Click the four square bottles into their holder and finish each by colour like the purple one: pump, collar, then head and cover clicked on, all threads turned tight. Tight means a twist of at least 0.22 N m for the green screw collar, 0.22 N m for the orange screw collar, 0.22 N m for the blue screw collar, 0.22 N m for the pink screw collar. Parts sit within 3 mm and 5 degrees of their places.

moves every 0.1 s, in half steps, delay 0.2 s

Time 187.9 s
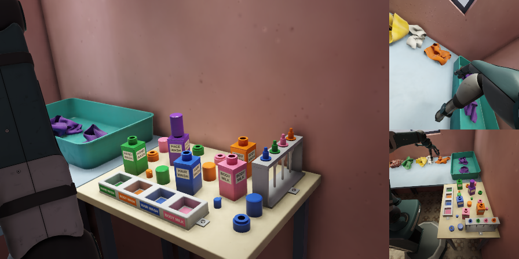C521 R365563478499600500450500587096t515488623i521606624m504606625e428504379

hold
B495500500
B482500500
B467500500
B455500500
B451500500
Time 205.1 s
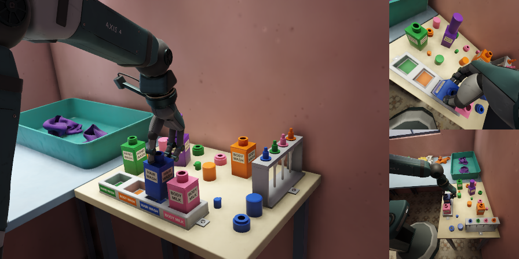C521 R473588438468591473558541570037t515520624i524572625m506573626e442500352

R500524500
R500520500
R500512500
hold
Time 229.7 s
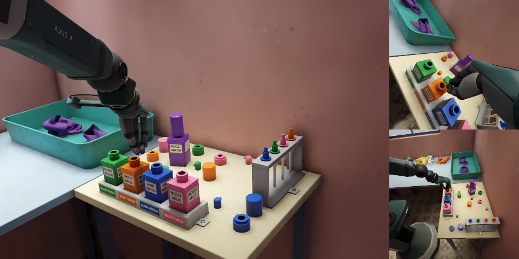C521 R460583444500600500527500596000t515544623i524550625m506549625e433496336

R521516485t500501500m500499500
R510516495i500499500m499500500
R502520497
R500522496m500499499
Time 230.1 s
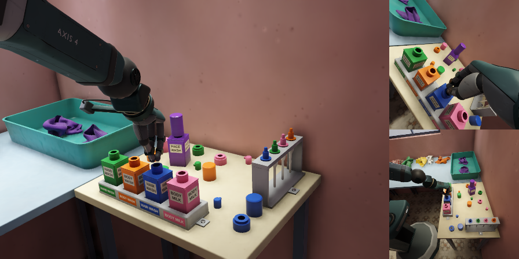C521 R470585436500600500537500593000t515542624i523551625m506550625e433495333

R500524496t501502499
R499532494497500501500t501507497i499497498m500497498
R499534494t501512495i498494497m500494497
R500530496t501512496
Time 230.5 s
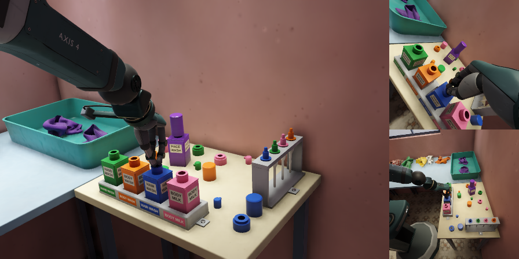C521 R470587436501600502537498593000t515542624i524550626m506550625e434495334

R500520496
R502508497
R501496498
R504484498
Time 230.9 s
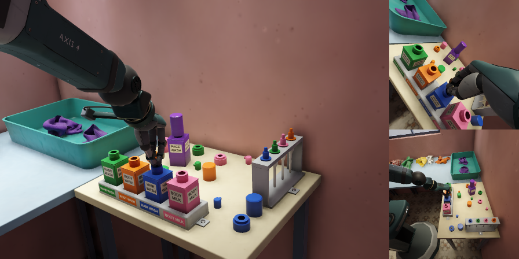C521 R470587436500600502537498593000t515544623i524551625m507549625e434495334

R516476489500504500500
R531478477500510500500
R549486460500514500500
R560496451500518500500
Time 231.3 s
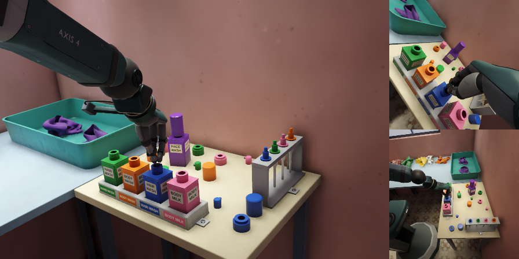C521 R471585435500600500538500592000t516544623i524551625m507549625e433495333

R554506456500516500500
R540512471500512500500t500507497i499495498m499497498
R523516484t500500499i500499500m499500500
R510516492
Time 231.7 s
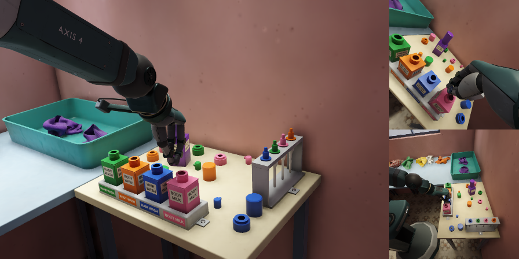C521 R481583427500600500548500588000t516544623i524551625m507549625e432495329

R502518497
R499522497
R499524497
R499532494
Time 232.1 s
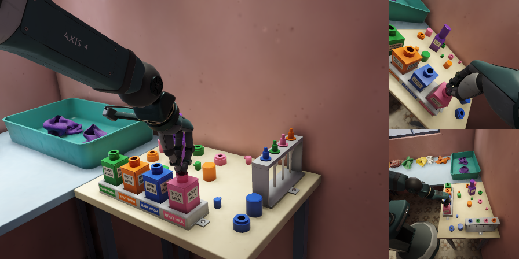C521 R485587424500600500551500586000t516542623i524551625m506550625e433495329

R499532494t501505499i500499500m500499500
Rt501509497i499497498m500497498
R499520494t501512496i498495498m500495497
R499508497
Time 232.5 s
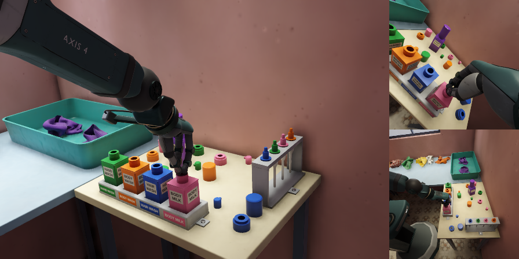C521 R485587425501600502551498586000t515542623i524550625m506549625e433495330

R501496498
R503484499
R503474499
R501474498
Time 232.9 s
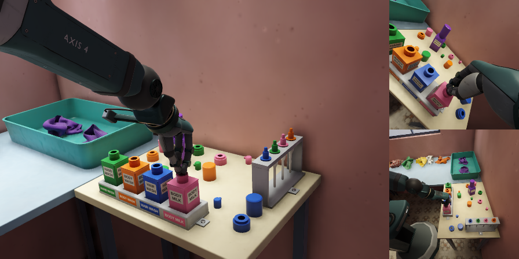C521 R484587424500600501551499586000t516544623i523551625m506549624e433495329

R500482500
R502490501
R502494501t501507498i499495498m500497499
Rt500501500i500499499m500500501
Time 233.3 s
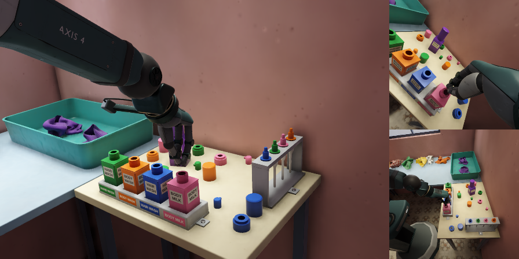C521 R485582424500600500551500586000t515544623i523551625m506549624e432495328

Rt500501500
Ri500499500
Rt500501499m500500499
hold
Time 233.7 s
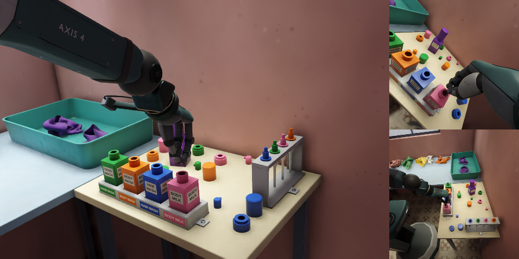C521 R485581425500600500551500586000t516543624i524551625m506550626e432495328

R503498499500500500500
R521480504501502498500t500497500i500503500m500504500
R543464511502506497500t500488501i500511500m500513501
R570468517505510496500t500483501i502517501m500518501
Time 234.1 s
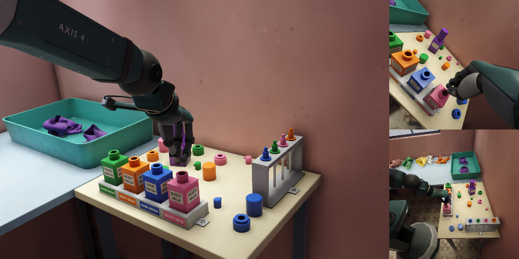C521 R485581425500600500551500586000t516542623i524551626m506550625e432495328

R590482523506512494500t500485501i500515500m500515501
R601492525506512494500m500508500
R605496522505512492500
R605500522505512492500
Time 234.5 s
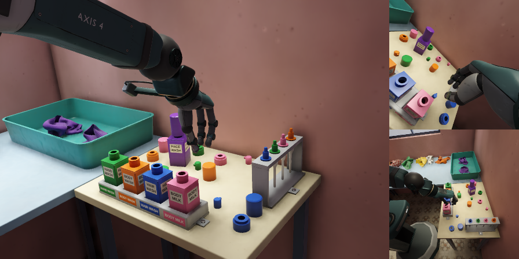C521 R496575428503600502556496583019t516530624i525564626m506564626e436495333

R600506522505510492500
R590516520505508492500
R572524513504506493500
R545522508503504495500
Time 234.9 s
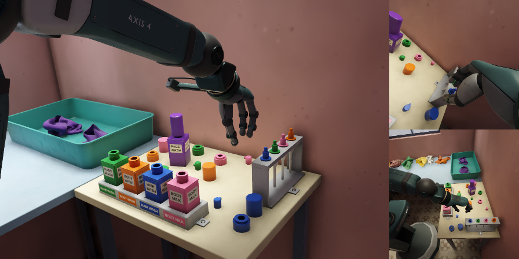C521 R521575434509599506563490577030t516524624i524569626m506569625e446498343

R519518503
R506512499
hold
hold
